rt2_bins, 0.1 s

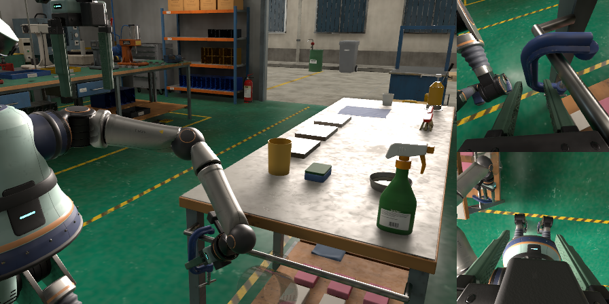R 347 26 1199, 0 0 -100, 0 -100 0, 80. L 355 316 681, -73 22 -64, 31 95 -2, 36. Camera 894 -442 1297, -47 82 -31, 87 50 0

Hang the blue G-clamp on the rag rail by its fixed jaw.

0 128 128 128 128 128 128 0 132 126 131 127 128 128 139
